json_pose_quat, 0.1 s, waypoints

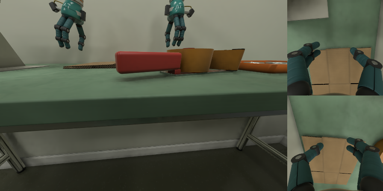R 666 -214 98, 2 1 -100, -99 -10 -2, 60, tips 0 -40 146, 12 38 147, -12 38 147. L 679 221 83, 0 26 -97, 99 -15 -4, 78, tips 0 48 145, 12 -47 147, -12 -47 146. Base. Head -8 22. Camera 180 -13 38, 92 -13 -37, -14 -99 0
{"right": {"position": [0.666, -0.214, 0.098], "rotation": [0.009, -0.742, 0.670, -0.003], "gripper": 0.060, "thumb": [0.000, -0.040, 0.146], "index": [0.012, 0.038, 0.147], "middle": [-0.012, 0.038, 0.147]}, "left": {"position": [0.679, 0.221, 0.083], "rotation": [0.100, -0.754, -0.644, -0.083], "gripper": 0.078, "thumb": [0.000, 0.048, 0.145], "index": [0.012, -0.047, 0.147], "middle": [-0.012, -0.047, 0.146]}, "base": [0.000, 0.000, 0.000], "head": [-0.139, 0.384]}

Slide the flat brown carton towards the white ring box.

{"right": {"position": [0.665, -0.222, 0.048], "rotation": [0.008, -0.743, 0.670, -0.002], "gripper": 0.062, "thumb": [0.000, -0.039, 0.146]}, "left": {"position": [0.681, 0.232, 0.041], "rotation": [0.099, -0.752, -0.646, -0.081], "gripper": 0.063, "thumb": [0.000, 0.042, 0.145], "index": [0.012, -0.040, 0.147], "middle": [-0.012, -0.038, 0.146]}, "head": [-0.128, 0.383]}
